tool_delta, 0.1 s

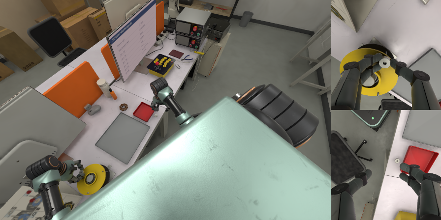R -29 688 396, 0 100 0, -98 0 20, 58, tips 0 -38 145, 12 37 146, -12 37 147. L -471 746 24, 1 100 -3, -18 3 98, 15, tips 0 17 145, 12 -15 147, -12 -16 147. Base. Camera 886, 0 87 49, 100 0 0

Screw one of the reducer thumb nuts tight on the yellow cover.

R500500500500500500501t500500500i500501500m500500500 L498500500499502554485t500496498i500504498m500505499 B500500500
